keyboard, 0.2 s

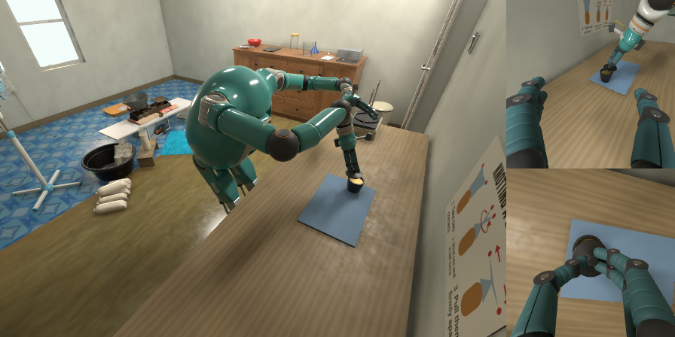R 387 563 735, 35 89 -28, -37 -15 -92, 8, tips 0 -12 145, 12 12 146, -12 12 147. L 467 473 997, 4 29 -96, -100 7 -2, 126, tips 0 75 145, 12 -74 147, -12 -74 147. Camera 670, 0 61 79, 100 0 0

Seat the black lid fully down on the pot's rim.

R> f1 x8
